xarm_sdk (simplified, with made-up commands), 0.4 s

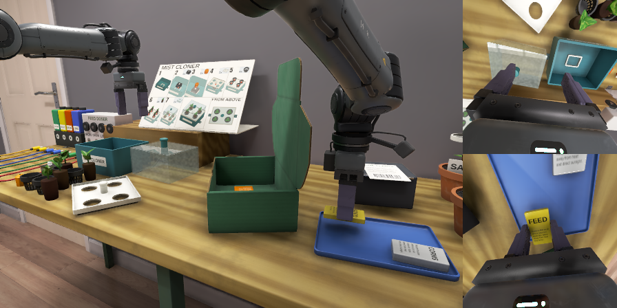R 392 -371 50, 0 0 -100, -99 -16 0, 43. L 429 297 215, 0 0 -100, 0 100 0, 94. Base. Camera -164 -453 294, 82 52 -24, 53 -85 -2
right.set_servo_cartesian([391.7, -371.1, 49.6, -179.9, -0.1, -80.6])
right.set_gripper_position(386)
left.set_servo_cartesian([428.8, 296.7, 215.1, -180.0, 0.0, -180.0])
left.set_gripper_position(850)
base.move(0.0, 0.0, 0.0)

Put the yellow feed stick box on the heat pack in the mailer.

right.set_servo_cartesian([308.9, -406.0, 79.0, -179.8, -0.1, -90.9])
right.set_gripper_position(362)
left.set_servo_cartesian([428.2, 296.6, 214.8, -180.0, 0.0, -180.0])
base.move(0.0, 0.2, 0.0)
